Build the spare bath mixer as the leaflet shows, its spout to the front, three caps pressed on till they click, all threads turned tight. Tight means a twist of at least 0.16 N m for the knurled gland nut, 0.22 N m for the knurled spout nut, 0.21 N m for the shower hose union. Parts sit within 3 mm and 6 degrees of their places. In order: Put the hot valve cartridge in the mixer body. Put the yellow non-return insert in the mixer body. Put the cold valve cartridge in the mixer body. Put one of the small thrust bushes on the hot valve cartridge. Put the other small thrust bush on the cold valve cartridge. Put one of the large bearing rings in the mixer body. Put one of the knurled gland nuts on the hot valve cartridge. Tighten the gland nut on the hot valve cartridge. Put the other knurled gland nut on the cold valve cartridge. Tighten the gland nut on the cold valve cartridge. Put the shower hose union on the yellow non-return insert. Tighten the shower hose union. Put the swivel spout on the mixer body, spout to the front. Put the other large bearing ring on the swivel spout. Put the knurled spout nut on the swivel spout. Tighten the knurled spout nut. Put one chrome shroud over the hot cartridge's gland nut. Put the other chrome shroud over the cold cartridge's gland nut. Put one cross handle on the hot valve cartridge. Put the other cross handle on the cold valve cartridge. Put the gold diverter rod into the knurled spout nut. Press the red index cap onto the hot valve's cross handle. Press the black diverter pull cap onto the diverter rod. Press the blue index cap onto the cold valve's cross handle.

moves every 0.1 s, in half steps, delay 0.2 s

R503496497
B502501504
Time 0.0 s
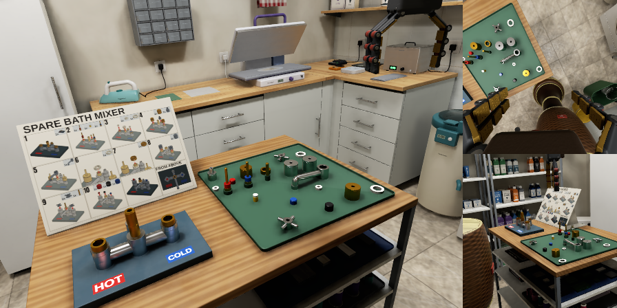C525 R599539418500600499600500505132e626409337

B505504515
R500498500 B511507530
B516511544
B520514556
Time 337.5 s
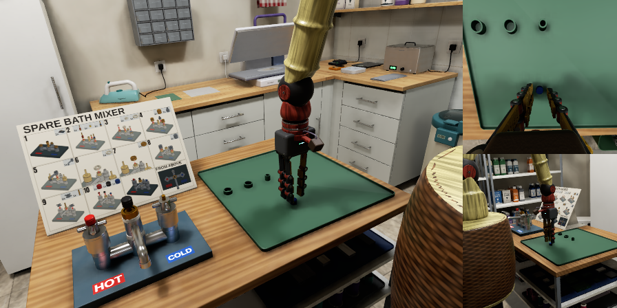C525 R537616415501600499589500546032e561449385

R502502500
hold
hold
hold
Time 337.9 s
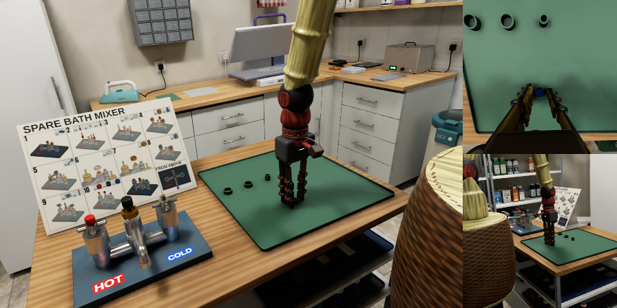C525 R537618415501600499588500547030e561451386

hold
hold
hold
R502486500
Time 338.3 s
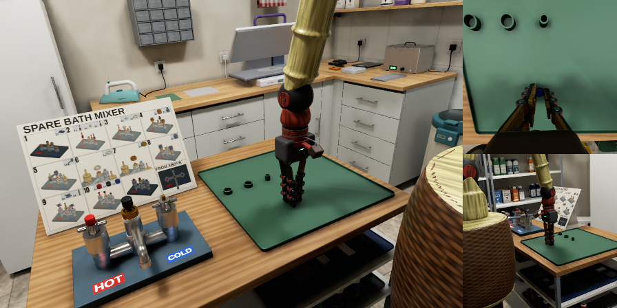C525 R537618415501600499588500547017e561451386

R500474498
R486464493
R467458483
R444454472500500500500
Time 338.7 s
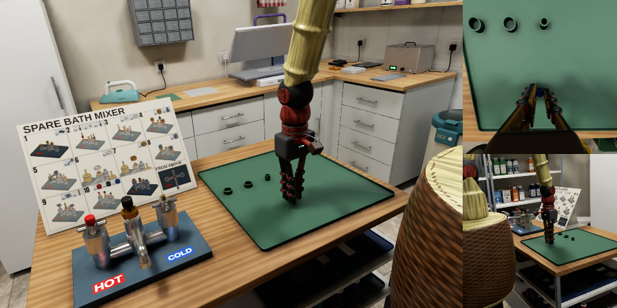C525 R536614415500600500588500547017e561448383

R426450466
R415450463
R415452461
R415454461
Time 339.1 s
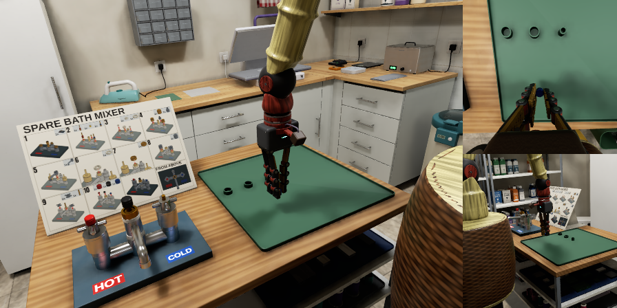C525 R521605409501600500588499547017e557442374

R413456461
R413456461
R413456461
R413456461
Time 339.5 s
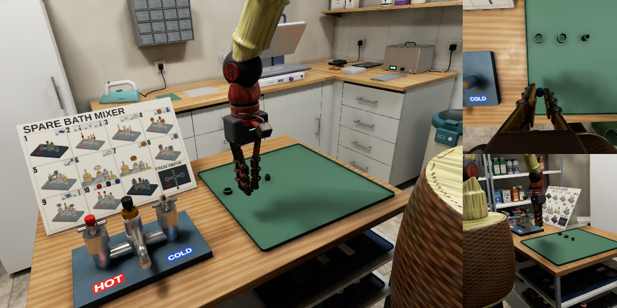C525 R502596401501600500588499547017e551440366

R413456461
R413454461
R415456461
R415458461
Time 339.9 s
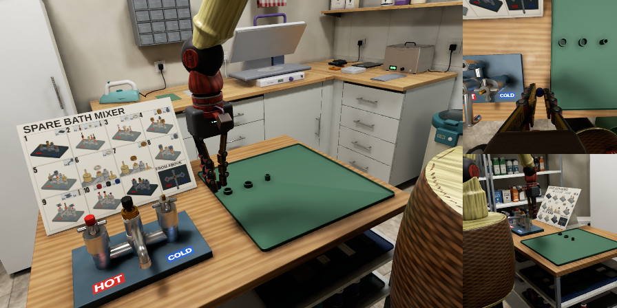C525 R483587393501600500588499547017e545439360

R415464463
R424476467
R438486472
R462500480
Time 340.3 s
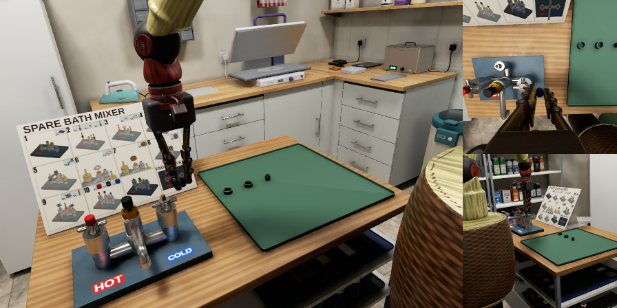C525 R465581386501600500588499547017e538441355

R481506490
R497508497
hold
hold
